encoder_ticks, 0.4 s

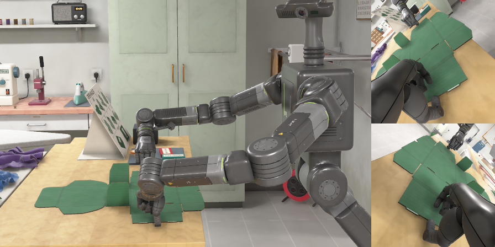R joints 59 39 -52 50 108 -87 -92, 528 -276 0, -1 17 -99, -6 98 17, 15, tips 17 25 107, 17 68 108, 6 43 74, -10 40 66, -22 39 60. L joints 61 51 -70 74 119 -65 -79, 491 240 -1, 1 -17 -99, -7 98 -17, 15, tips 18 -25 106, 17 -68 108, 6 -43 74, -10 -40 66, -21 -39 60. Torso joints 315. Base. Camera 436 1831 581, -2 -98 -19, -100 2 -1
2724,2489,1455,2620,3275,1058,996,15,17,25,107,17,68,108,6,43,74,-10,40,66,-22,39,60,2739,2630,1255,2896,3404,1306,1152,15,18,-25,106,17,-68,108,6,-43,74,-10,-40,66,-21,-39,60,315,0,0,2048

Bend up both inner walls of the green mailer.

2702,2503,1475,2657,3301,1063,1014,4,17,26,106,17,67,108,6,43,74,-10,40,66,-21,39,60,2729,2625,1272,2894,3429,1301,1134,4,17,-27,107,17,-68,108,6,-43,74,-10,-40,66,-21,-39,60,315,0,0,2048
